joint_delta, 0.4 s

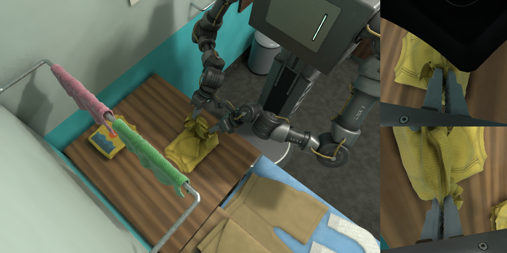R joints 11 22 -52 116 15 -89 -54, 444 -145 880, 47 -1 -88, 88 7 47, 4. L joints 29 18 -68 105 -30 -58 14, 438 -40 882, 44 -47 -77, -88 -6 -47, 6. Torso joints 870. Base. Camera 838 272 1882, -30 -35 -89, -73 68 -2

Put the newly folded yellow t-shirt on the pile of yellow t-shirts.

R626611218516525567741496 L487517348514800479322501 B500500500
